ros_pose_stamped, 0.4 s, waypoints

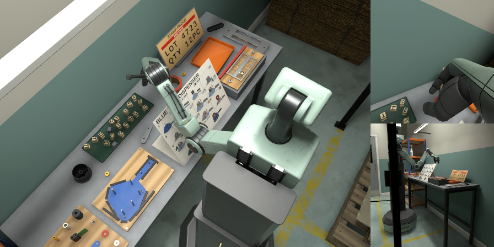R 210 630 1131, -8 25 -96, 82 56 8, 11, tips 20 35 149, 21 77 150, 8 53 89, -13 49 79. Base. Camera -426 -34 2296, 40 29 -87, 55 -84 -2
pose: {position: {x: 0.2099, y: 0.6298, z: 1.1314}, orientation: {x: -0.458, y: -0.879, z: -0.095, w: 0.095}}
gripper: {position: 0.0114}
thumb: {thumb_x: 0.0195, thumb_y: 0.0345, thumb_z: 0.1488}
index: {index_x: 0.0207, index_y: 0.0773, index_z: 0.1500}
middle: {middle_x: 0.0084, middle_y: 0.0529, middle_z: 0.0895}
ring: {ring_x: -0.0134, ring_y: 0.0488, ring_z: 0.0792}
base: {forward: 0.0000, left: 0.0000, turn_left: 0.000}

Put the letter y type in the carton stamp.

pose: {position: {x: 0.1131, y: 0.6712, z: 1.1064}, orientation: {x: -0.632, y: -0.765, z: -0.095, w: 0.082}}
gripper: {position: 0.0115}
thumb: {thumb_x: 0.0198, thumb_y: 0.0351, thumb_z: 0.1491}
index: {index_x: 0.0206, index_y: 0.0776, index_z: 0.1500}
middle: {middle_x: 0.0083, middle_y: 0.0526, middle_z: 0.0897}
ring: {ring_x: -0.0134, ring_y: 0.0487, ring_z: 0.0797}
